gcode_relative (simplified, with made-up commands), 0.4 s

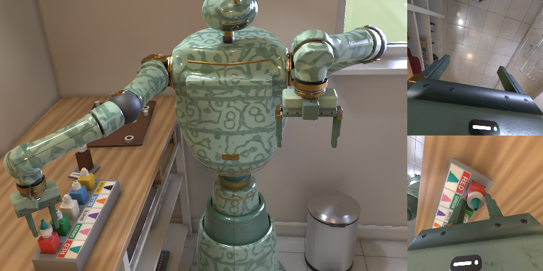R 584 -461 998, 1 1 -100, 64 -77 0, 44. L 534 207 1240, 0 0 -100, 0 100 0, 110. Base. Camera 1401 110 1746, -86 -14 -49, -12 99 -6

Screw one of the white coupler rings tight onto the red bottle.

T1 G91 G1 X1.1 Y-0.6 Z0.3 A-0.7 B-0.1 C47.4 S44.4
